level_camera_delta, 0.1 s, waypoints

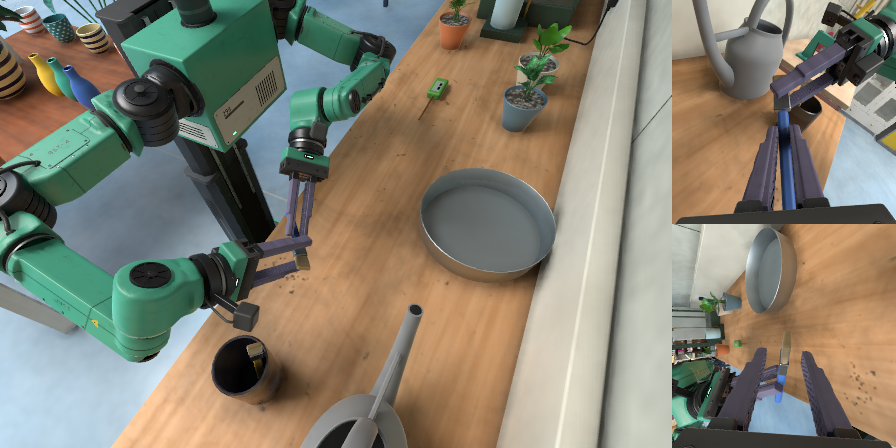R -96 476 273, 62 57 53, -40 82 -41, 40. L -105 486 327, -13 41 -90, -87 -48 -9, 13. Camera 1584, -6 82 57, 100 8 0

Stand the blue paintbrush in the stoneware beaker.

R500500499499500499460 L500500500500500500488
